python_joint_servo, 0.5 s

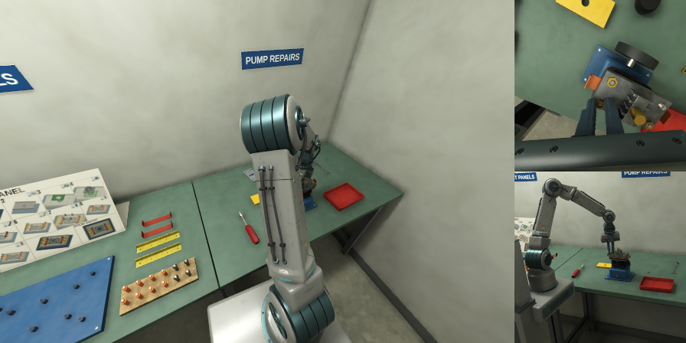R joints -8 27 -49 112 25 52 89, 441 -236 176, -1 -1 -100, 60 -80 0, 12. Torso joints 557. Base. Head -20 41. Camera 2 121 726, 71 -26 -66, -35 -94 0
arm.servo_j([-0.141, 0.466, -0.862, 1.958, 0.430, 0.914, 1.560])
arm.gripper.move(0.012)
torso.move(0.557)
base.move(0.000, 0.000, 0.000)
head.move(-0.354, 0.715)

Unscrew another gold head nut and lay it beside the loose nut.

arm.servo_j([0.083, 0.390, -0.566, 1.955, 0.259, 0.877, 0.514])
arm.gripper.move(0.000)
